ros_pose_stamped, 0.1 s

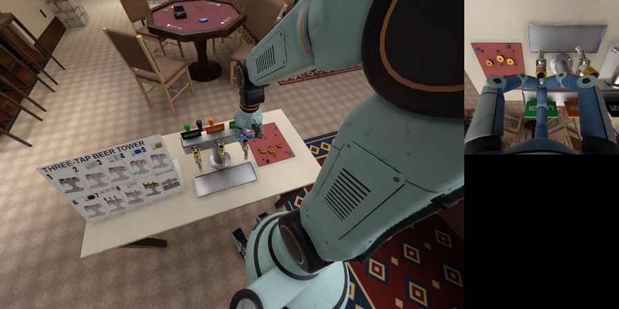R 333 -51 267, 0 0 -100, 66 75 0, 10, tips 0 -13 133, 12 7 133, -10 6 133. Base. Camera 33 176 741, 46 -26 -85, -49 -87 0
pose: {position: {x: 0.3333, y: -0.0515, z: 0.2673}, orientation: {x: -0.355, y: -0.935, z: -0.002, w: 0.000}}
gripper: {position: 0.0097}
thumb: {thumb_x: 0.0000, thumb_y: -0.0129, thumb_z: 0.1325}
index: {index_x: 0.0119, index_y: 0.0065, index_z: 0.1327}
middle: {middle_x: -0.0103, middle_y: 0.0064, middle_z: 0.1327}
base: {forward: 0.0000, left: 0.0000, turn_left: 0.000}

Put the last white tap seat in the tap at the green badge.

pose: {position: {x: 0.3333, y: -0.0515, z: 0.2623}, orientation: {x: -0.355, y: -0.935, z: -0.002, w: 0.000}}
gripper: {position: 0.0000}
thumb: {thumb_x: 0.0000, thumb_y: -0.0096, thumb_z: 0.1303}
index: {index_x: 0.0076, index_y: 0.0026, index_z: 0.1288}
middle: {middle_x: -0.0057, middle_y: 0.0052, middle_z: 0.1305}
